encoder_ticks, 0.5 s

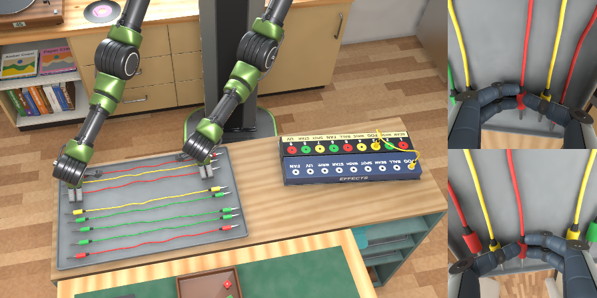R joints 27 48 22 -28 -96 -28, 574 -544 4, 8 -16 -98, 99 15 5, 4, tips 0 -10 125, 12 10 129, -12 11 130. L joints -36 42 33 21 -106 47, 504 -116 4, 3 13 -99, -99 -13 -5, 4, tips 0 9 125, 12 -12 130, -12 -12 130. Torso joints 617. Base. Camera 1332 -92 1269, -59 2 -81, 5 100 0
2353,2591,2294,1734,953,1729,4,0,-10,125,12,10,129,-12,11,130,1636,2526,2423,2291,842,2579,4,0,9,125,12,-12,130,-12,-12,130,617,0,0,2048

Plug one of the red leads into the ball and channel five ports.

2355,2435,2652,1807,837,1659,0,0,4,117,12,-2,122,-12,-4,121,1632,2416,2688,2281,796,2626,0,0,-7,114,12,5,120,-12,6,120,617,0,0,2048
